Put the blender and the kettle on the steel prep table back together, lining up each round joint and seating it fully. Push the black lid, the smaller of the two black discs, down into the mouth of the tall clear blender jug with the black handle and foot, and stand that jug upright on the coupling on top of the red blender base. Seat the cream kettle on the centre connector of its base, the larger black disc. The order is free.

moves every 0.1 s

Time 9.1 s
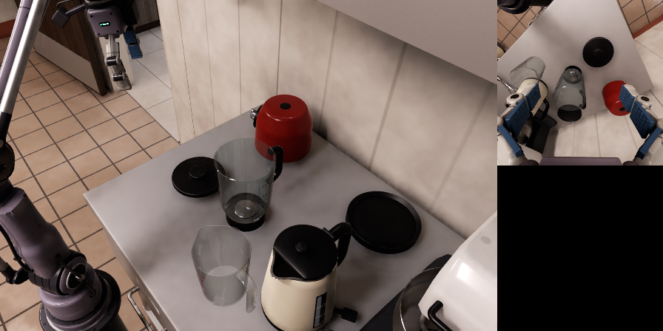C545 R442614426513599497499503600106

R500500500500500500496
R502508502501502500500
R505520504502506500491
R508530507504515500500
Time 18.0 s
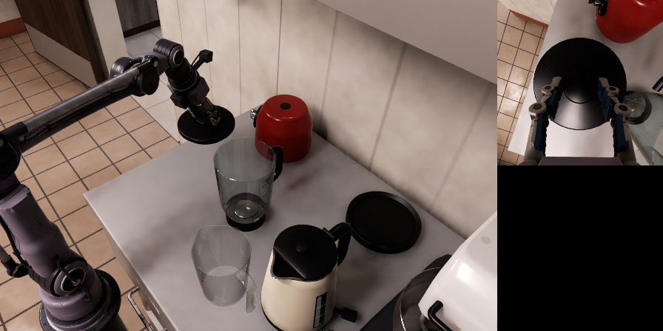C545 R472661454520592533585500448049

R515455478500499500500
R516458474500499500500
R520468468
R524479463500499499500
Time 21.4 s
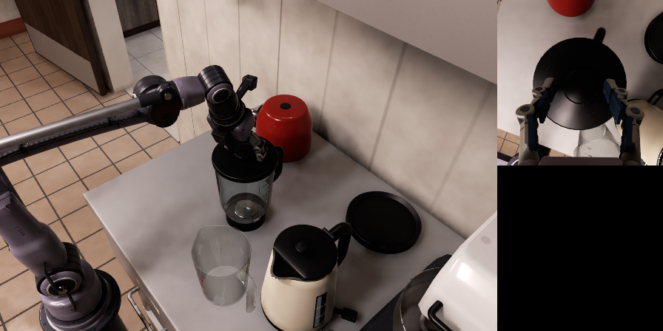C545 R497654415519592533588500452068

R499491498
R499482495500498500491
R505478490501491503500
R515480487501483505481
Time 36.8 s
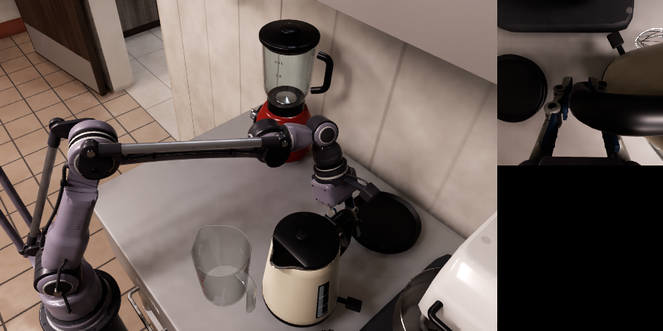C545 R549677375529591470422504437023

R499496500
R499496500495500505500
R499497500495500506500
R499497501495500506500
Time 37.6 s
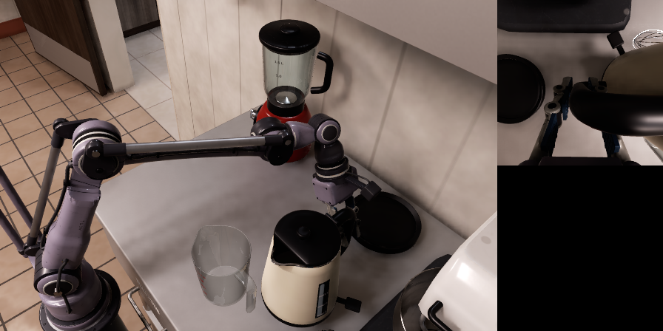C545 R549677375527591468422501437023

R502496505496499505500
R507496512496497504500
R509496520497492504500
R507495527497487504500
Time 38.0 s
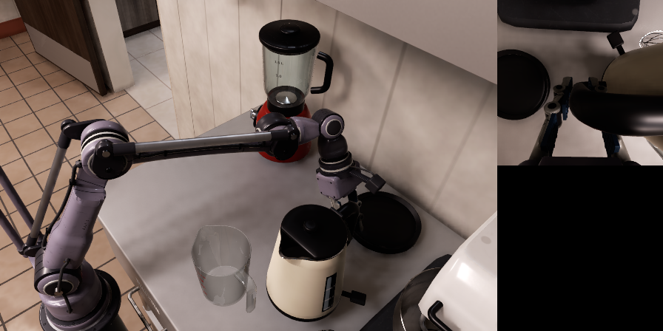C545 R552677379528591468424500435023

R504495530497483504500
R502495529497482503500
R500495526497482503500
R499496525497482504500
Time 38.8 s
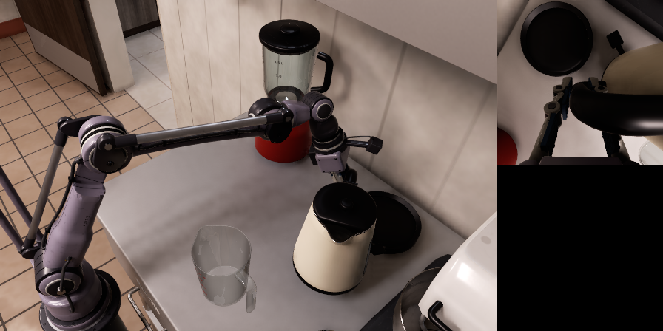C545 R554676403538592490471501404023

R497495519496481502500
R497495518496481501500
R497496516495482500500
R497496515495482500500
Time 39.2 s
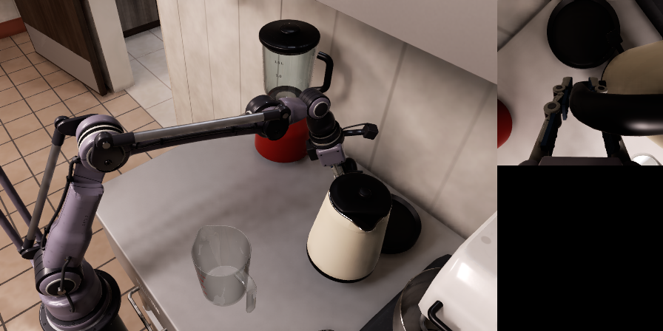C545 R553675411538592502499502400023

R497495513496482500500
R497495512496482500500
R497496510495482499500
R498496509495482497500
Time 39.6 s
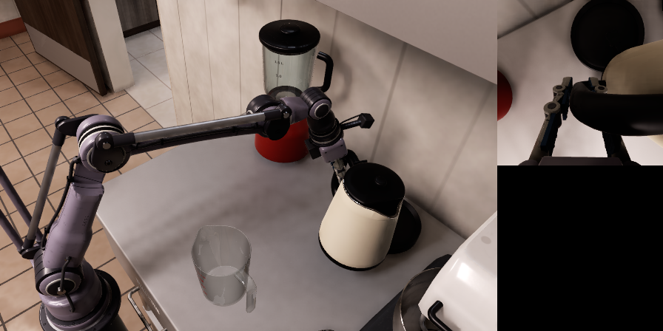C545 R552675417535593513527503404023

R498495507495482497500
R499495506495482498500
R500495506496482498500
R500496505496482498500
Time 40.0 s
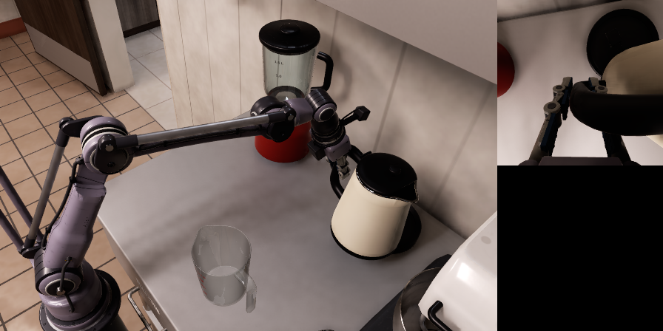C545 R551674420531593522552504415024

R500496503496482496500
R502495501496482495500
R504495501496482496500
R505496502497482496500
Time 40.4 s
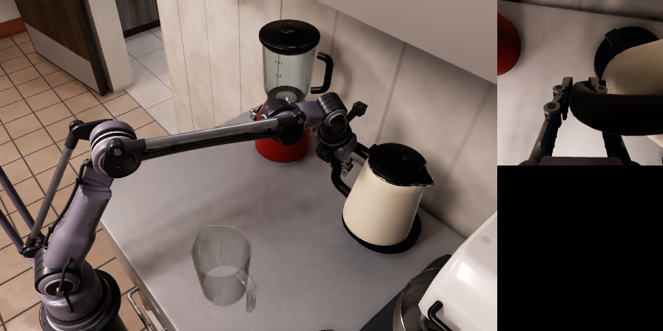C545 R552674422524592530574503433024

R508498504497486494500
R512501507497491494500
R511503508497495495500
R507503505498498495500
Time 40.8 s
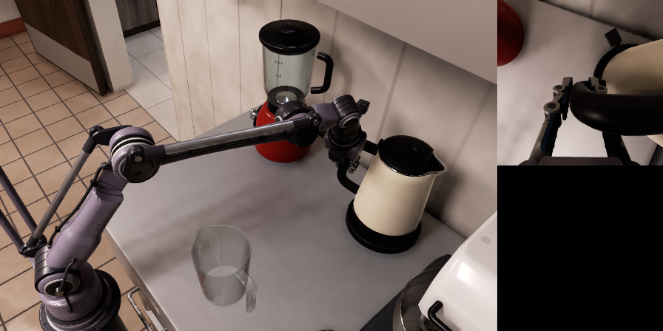C545 R556676425519592534584502445024

R503501502
hold
R500497499
hold
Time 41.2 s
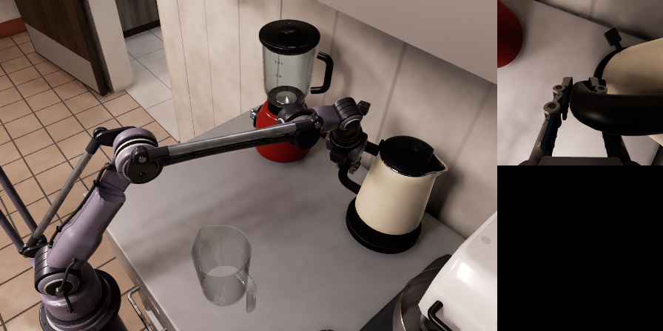C545 R557677425520592534584502445024

R500496499498500494500
hold
hold
R499502498
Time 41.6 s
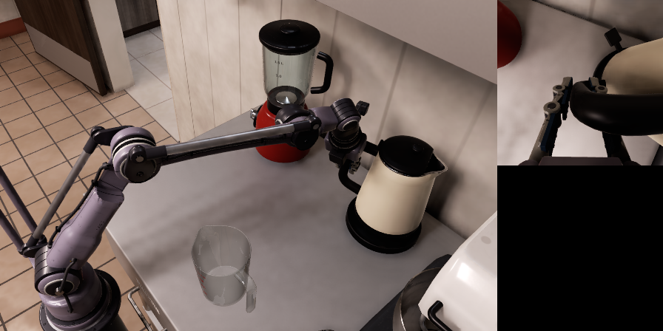C545 R557677425522591534584501445024

R499508498
R499508498
R500506499
R500504499
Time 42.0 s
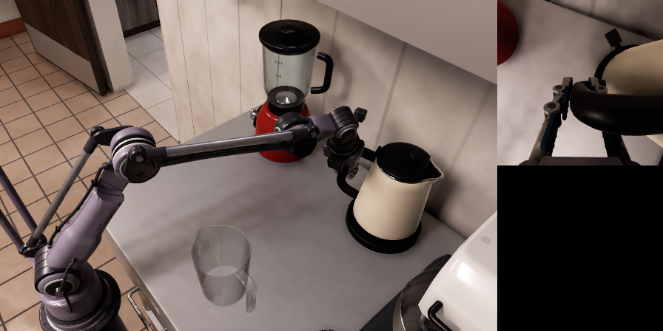C545 R557682425521591535584501445024

R500503499
R500502499
R500501499
R500500499
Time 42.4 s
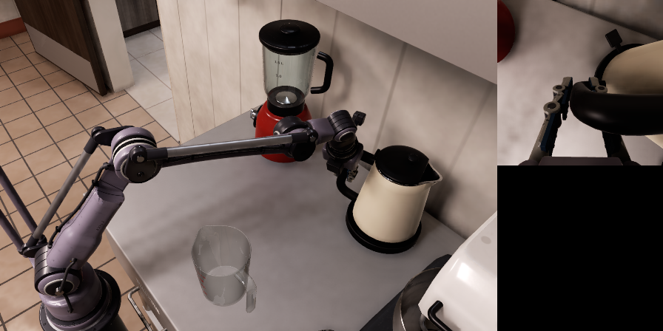C545 R557684425522591534584500446024

hold
hold
R500496499497500496500
hold
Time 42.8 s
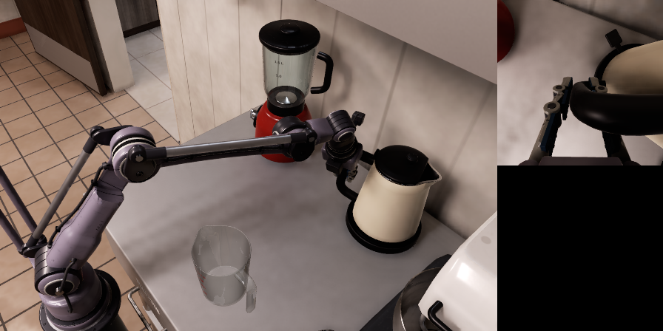C545 R557684425522591534584500446024

hold
R500496500498500495500
R500500501501500500519
R500500500
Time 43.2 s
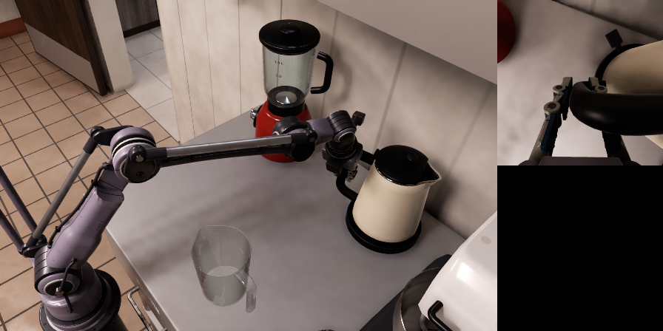C545 R557684425521591535584502446023

hold
hold
hold
R500500500499500499500
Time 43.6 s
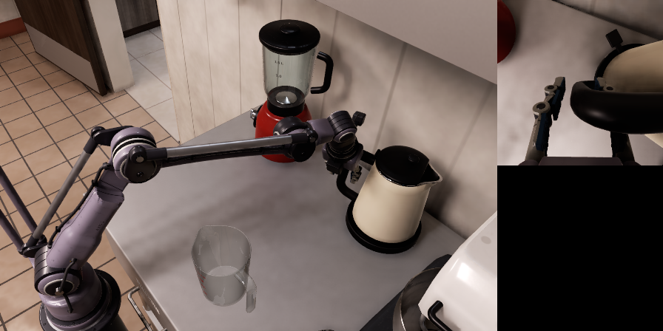C545 R557684425522591535584501446043

hold
hold
R498498495500500501500
R494493488
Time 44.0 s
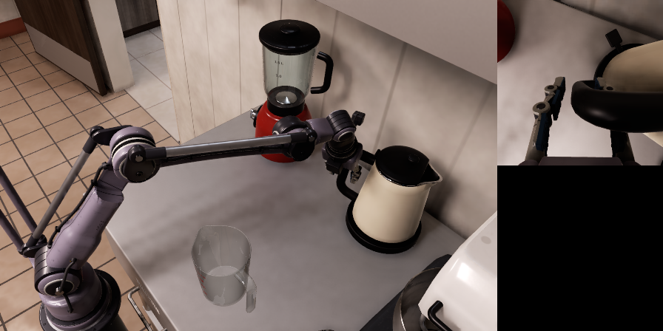C545 R557684425522591534584500446043

R490486481
R486480477
R482475474
R479473473500500500540
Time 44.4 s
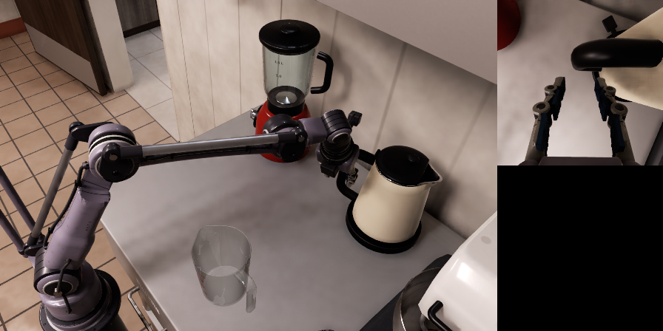C545 R550675415522591534584500446043

R478475476500500500540
R479477479500500500540
R482482484500500500540
R487487489500500500523
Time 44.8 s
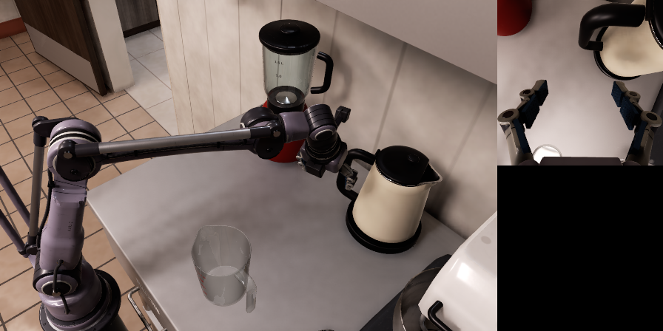C545 R542666406522591534584500446089

R493493495
hold
hold
hold
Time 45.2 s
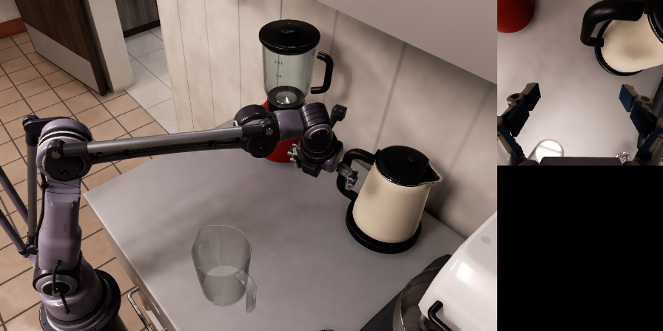C545 R539664404522591534584500446106

hold
R500500500
hold
hold
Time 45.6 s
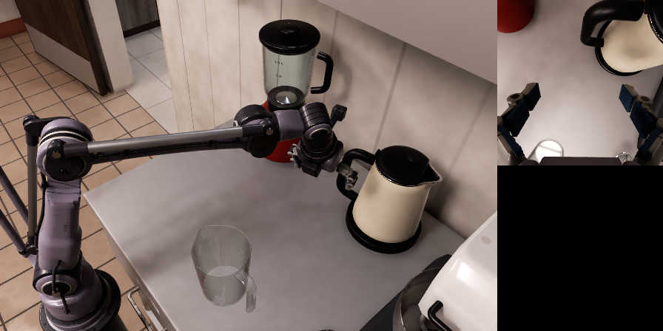C545 R539664404522591534584500446106

hold
hold
hold
hold
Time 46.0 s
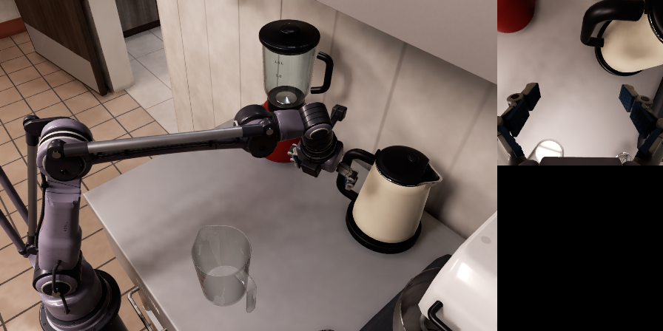C545 R539664404522591534584500446106

done
